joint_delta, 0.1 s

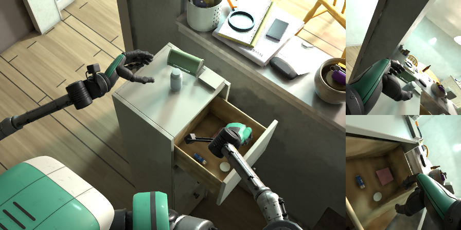R joints 41 127 -49 139 68 -55 53, 304 -463 138, -16 -24 -96, 94 -34 -7, 52, tips 15 13 124, 24 80 126, 6 80 125, -10 40 66, -21 39 60. L joints 78 16 -70 98 37 -40 120, 499 -215 313, 0 -96 -28, -100 0 0, 65, tips 15 -7 125, 21 -86 126, 4 -87 125, -12 -88 122, -28 -89 109. Torso joints 355. Camera -207 -237 1274, 49 -3 -87, -7 -100 0

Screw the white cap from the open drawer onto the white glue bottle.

R480475451515406516568501t500499500m500500500r500500500l500500499 L468483482489431518536501t500500500i500500500m500501500r500500500l500500500
